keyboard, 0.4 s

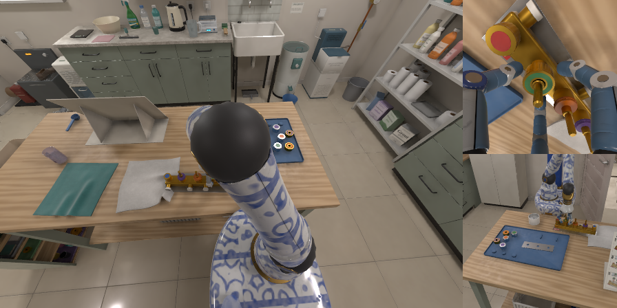R -81 640 346, 0 100 0, -93 0 -37, 49, tips 0 -32 147, 28 17 147, -28 16 147. Base. Head -4 54. Camera 1587, 0 81 59, 100 0 0

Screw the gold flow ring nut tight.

> r1 e1 x11 thumb 0 5 0 index -5 -4 0 middle 4 -3 0
